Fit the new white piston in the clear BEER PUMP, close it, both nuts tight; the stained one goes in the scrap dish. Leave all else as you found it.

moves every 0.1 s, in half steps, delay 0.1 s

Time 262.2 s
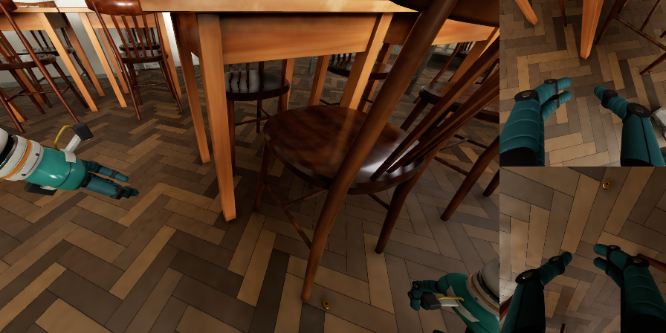C540 R593621272500600499497501600032t500475646i512524647m488524647e628499250 L430570320532583545583499444033t500526645i512475646m488476646e363487247

R500540500e504540504 L500540500502500500500e498542502
R500538502e504540504 L500538502e498542502
R500540502e504542504 L500540500e498544500
R500542502e504542504 L500540502e498544500
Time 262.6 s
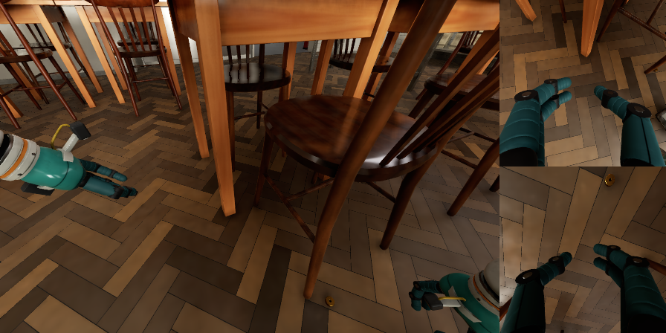C540 R593620271500600499497501600032t500475646i512524647m488524647e629498250 L430569320532583546583499444033t500526645i512475646m488476646e362486247

R500542502e504542504 L500540500e498546500
R500538502e506538504 L500538500e498544500
R500532502502500500500e508534504 L500532500e496538500
R500526502e508528504 L500526500e496532500
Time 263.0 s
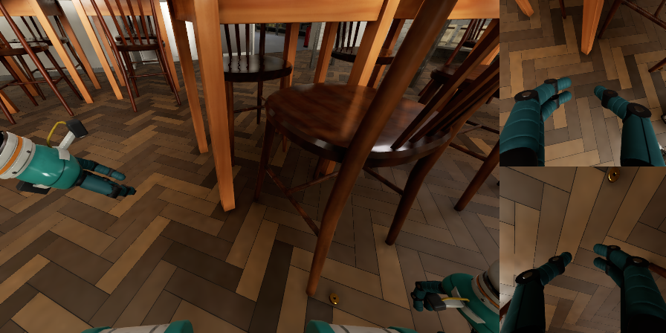C540 R593619271500600499497501600032t500475646i512524647m488524647e630498250 L430568319532583546583499444033t500526645i512475646m488476646e361486246

R500520500e506522502 L500518502e498526498
R500514500e502514500 L500512502502500500500e500520494
Re500508498 Le502514494
hold
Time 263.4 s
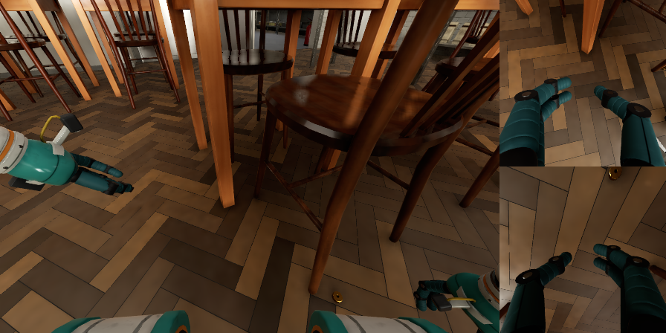C540 R593617271500600500497500600032t500475646i512524647m488524647e631497250 L430565319532582547583500444033t500526645i512475646m488476646e361486245

R500502500
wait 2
R496502502
R484506508500496500500
R468512516500492500500
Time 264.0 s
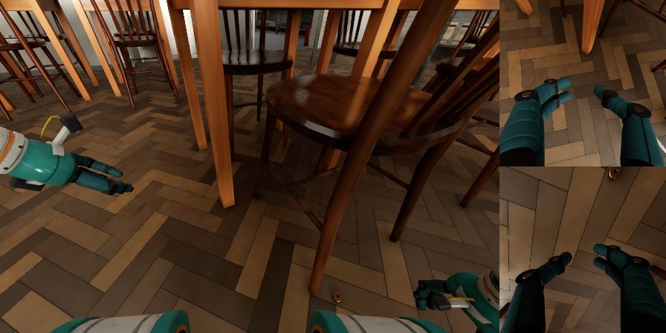C540 R593617271500600500497500600032t500475646i512524647m488524647e631497250 L430565319532582547583500444033t500526645i512475646m488476646e361487244

R446522528500486500500
R428528536500482500500
R418532542500478500500
R414532544500478500500
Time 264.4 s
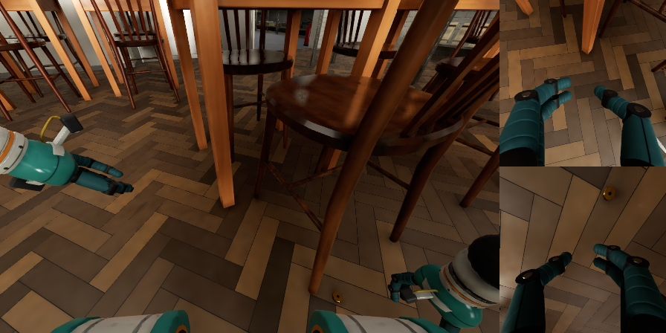C540 R582621276500600500487500599032t500475646i512524647m488524647e625506254 L430565319532582547583500444033t500526645i512475646m488476646e361487244

R424530538500482500500
R438528532500484500500
R452530524
R464530518
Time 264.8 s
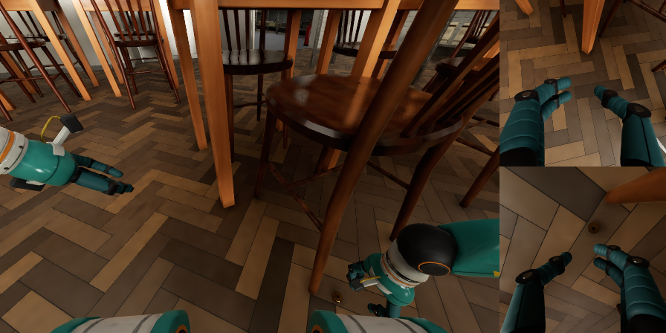C540 R565627285500600500473500596032t500475646i512524647m488524647e614517261 L430565319532582547583500444033t500526645i512475646m488476646e361487244

R476526512
R482522512
R490514506
R496504502
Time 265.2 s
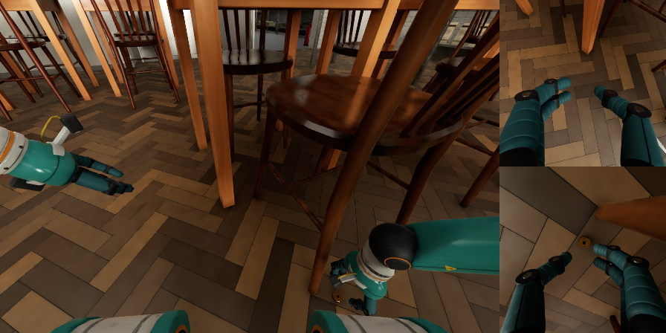C540 R559633288500600500472500596032t500475646i512524647m488524647e607523264 L430565319532582547583500444033t500526645i512475646m488476646e361487244

hold
hold
hold
R500514500
R500530500
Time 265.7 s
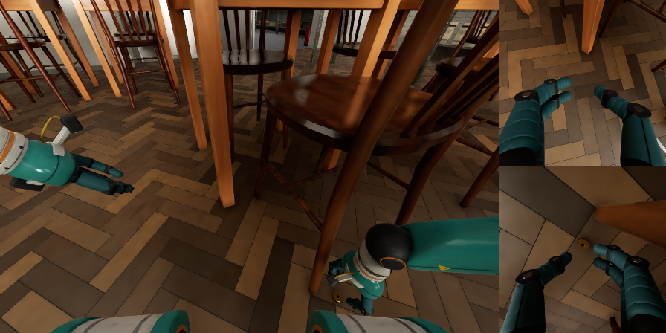C540 R559634289500600500472500596032t500475646i512524647m488524647e607523264 L430566319532582547583500444033t500526645i512475646m488476646e361487244

R500540498
R500544498
R500538500
R500528500
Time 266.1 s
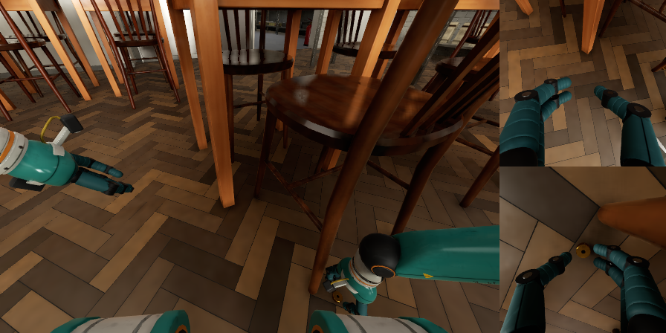C540 R559643288500600500472500596032t500475646i512524647m488524647e602527264 L430566319532582547583500444033t500526645i512475646m488476646e361487244

R500520500
R500516500
hold
hold
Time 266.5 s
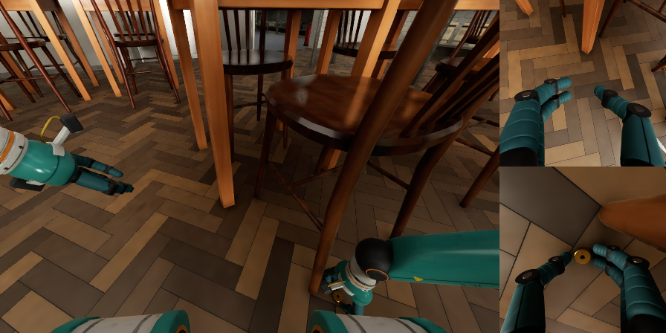C540 R559646289500600500472500596032t500475646i512523646m488523647e598529264 L430566319532582547583500444033t500526645i512475646m488476646e361487244

R500502498
R500500498t500505500i500496500m500496500
Ri500495500m500495500
Rt500505500
Rt500505500i500495500m500495500
Rt500505500i500495500m500495500
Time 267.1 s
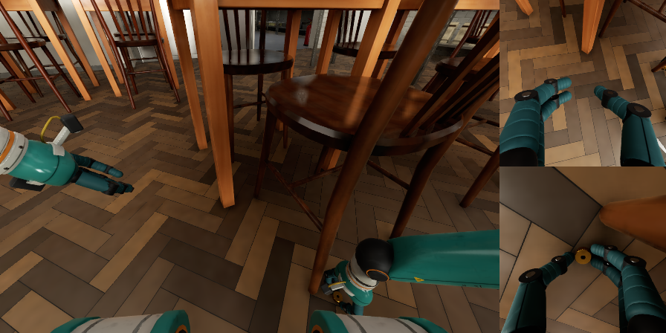C540 R559646288500600500472500596023t500479646i512519647m488519647e598529264 L430566319532582547583500444033t500526645i512475646m488476646e361487244

Rt500501500i500499500m500499500
Rt500506498i500497499m500497499
Rt500511495i500493497m500493497
Rt500514494i500491496m500491496
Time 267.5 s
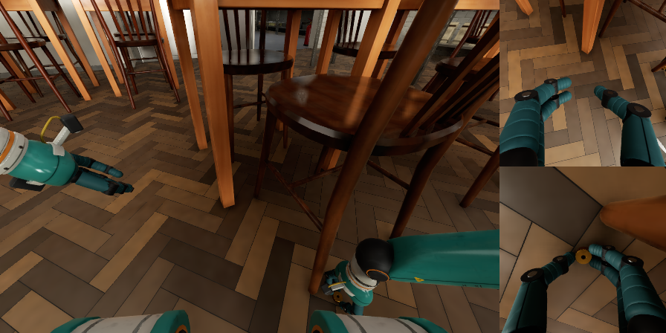C540 R559646288500600500472500596019t500482646i512517647m488517647e598529264 L430566319532582547583500444033t500526645i512475646m488476646e361487244

Rm500491497
R500498500t500511496i500490497m500490497
hold
hold
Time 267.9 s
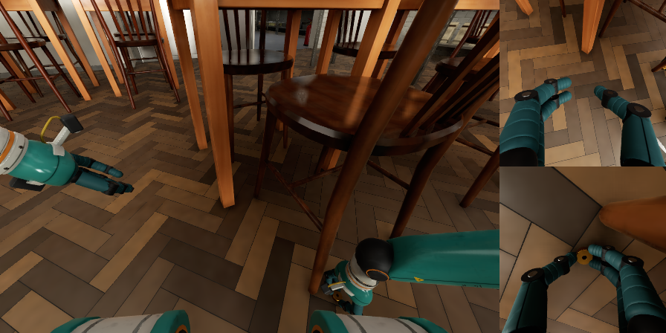C540 R559646288500600500472500596016t500483645i512516646m488516646e598529264 L430566319532582547583500444033t500526645i512475646m488476646e361487244

R500488500i500491497m500491497
R500478500
R500472500
R504472498
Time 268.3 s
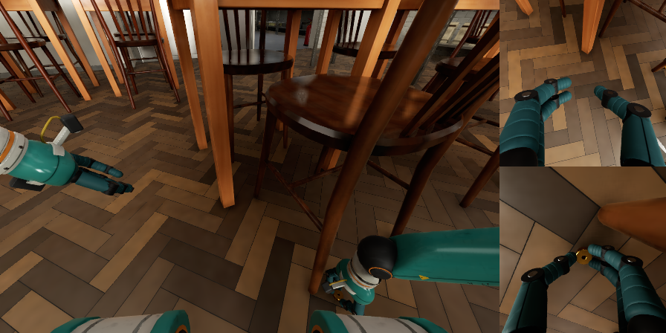C540 R559643288500600500472500596016t500483645i512516646m488516646e600528264 L430566319532582547583500444033t500526645i512475646m488476646e361487244

R510472494
R520472490500504500500
R536468482500508502500
R556462472500512500500
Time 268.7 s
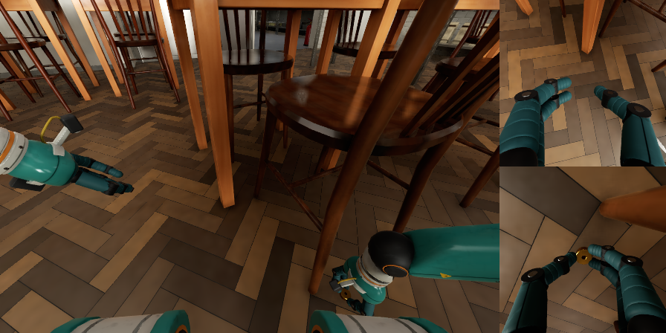C540 R562637287500600500474500597016t500483645i512516646m488516646e606524263 L430566319532582547583500444033t500526645i512475646m488476646e361487244

R568458466500514500500
R572454464500516500500
R574452462500516500500
R572454462500516500500
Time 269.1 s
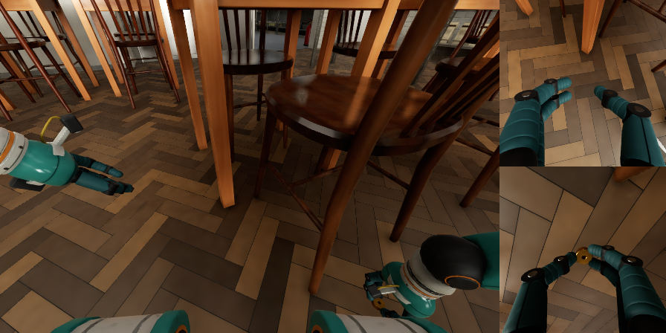C540 R577627279500600500485500599016t500483645i512516646m488516646e619514257 L430566319532582547583500444033t500526645i512475646m488476646e361487244

R568458466498514500500
R558464472498512500500
R542474480500508500500
R524484486500506500500
